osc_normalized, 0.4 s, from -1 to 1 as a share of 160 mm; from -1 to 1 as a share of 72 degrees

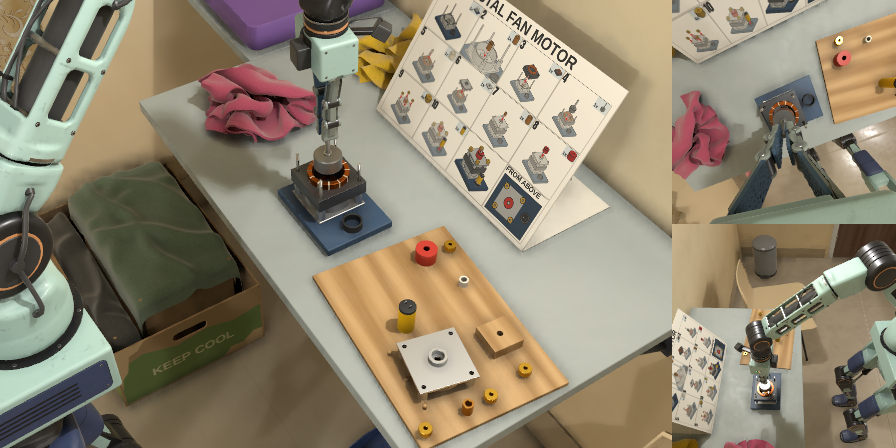R 568 109 176, 0 -1 -100, -22 -98 1, 7. Base. Camera -60 -761 1092, 41 55 -73, 80 -59 0

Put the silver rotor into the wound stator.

[0.000, -0.004, -0.011, 0.000, 0.000, 0.000, 1.00, 0.000, 0.000, 0.000]
